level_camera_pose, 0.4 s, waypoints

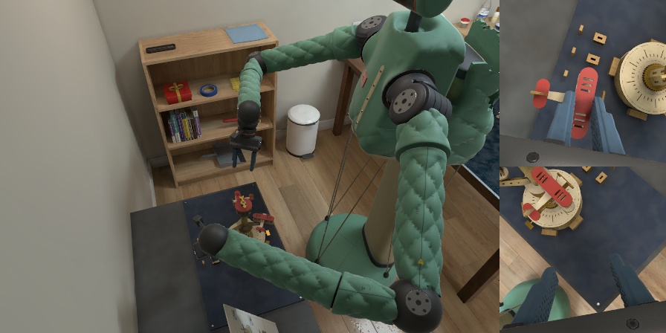R -51 912 913, -13 90 -41, -95 0 30, 59. L -154 975 589, -17 90 40, 92 0 40, 19. Camera 1136, -2 71 71, 100 3 0
R487728478487590459405500530059 L461744397483590540592500540019

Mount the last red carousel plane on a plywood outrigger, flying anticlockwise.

R487728478487590459405500530061 L466735407506590543599500487000
